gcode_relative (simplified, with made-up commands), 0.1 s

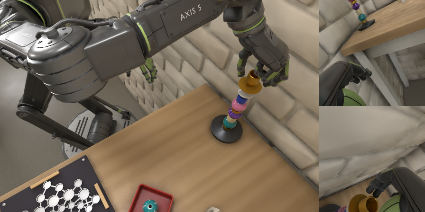R 622 -238 1165, 0 -1 -100, 96 -27 0, 44, tips 15 17 124, 24 75 125, 6 76 125, -10 41 60, -22 40 55. L 289 -7 862, 16 -28 -95, -87 41 -27, 96, tips 15 12 123, 21 -106 124, 4 -106 125, -13 -107 122, -28 -104 102. Base. Camera 434 -613 1553, -6 56 -83, 99 11 1

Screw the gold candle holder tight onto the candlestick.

T1 G91 G1 X-0.8 Y-0.3 Z2.7 A0.1 B0.1 C0.5 S52.4
T1 M100 (thumb) 0.0 -5.1 0.0
T1 M100 (index) 0.0 6.2 -0.1
T1 M100 (middle) 0.0 6.6 -0.1
T1 M100 (little) -1.0 0.9 0.1
